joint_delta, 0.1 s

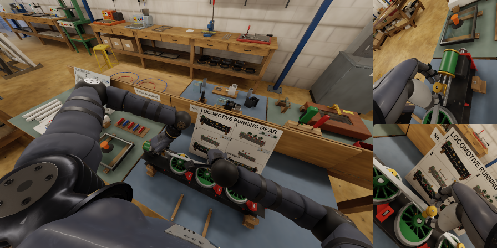R joints 47 16 -81 123 15 -98 71, 380 46 182, 0 0 -100, 95 30 0, 31, tips 16 24 124, 24 70 126, 6 70 125, -10 42 61, -21 39 54. L joints 85 50 -110 118 90 -105 -157, 349 286 181, 0 0 -100, 68 -73 0, 28, tips 15 -25 124, 23 -67 125, 6 -69 125, -10 -42 58, -22 -41 52. Torso joints 851. Base. Camera 121 36 721, 60 30 -74, 45 -89 0

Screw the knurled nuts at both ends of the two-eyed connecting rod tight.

R504508499502509518483501t499500500i500500500m500500500r500500502l500500504 L498502504493510502513502t500500500i500499500m500499500r500501505l501502505 B500500500
